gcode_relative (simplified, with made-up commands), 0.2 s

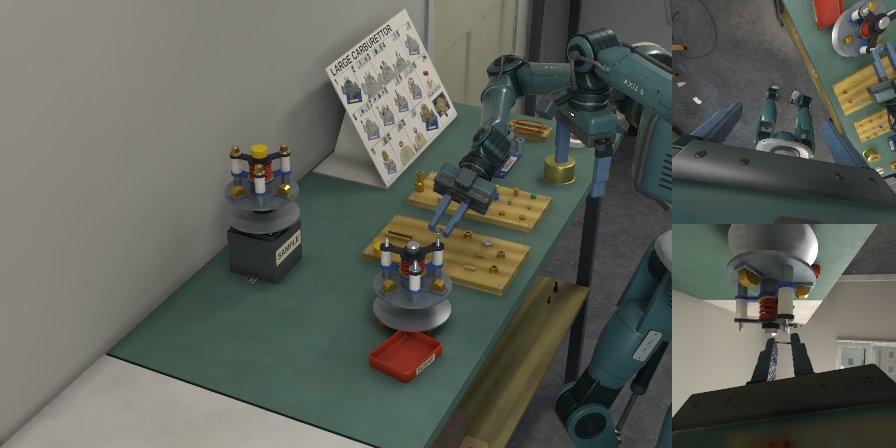R 481 -134 185, 72 55 -43, -68 69 -24, 20. L 340 93 393, 0 0 -100, 0 -100 0, 110. Base. Camera 1136 1393 1198, -24 -82 -52, -96 29 -2

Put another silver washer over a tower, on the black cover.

T1 G91 G1 X-1.2 Y-0.1 Z-7.8 A0.0 B0.0 C0.0 S13.8
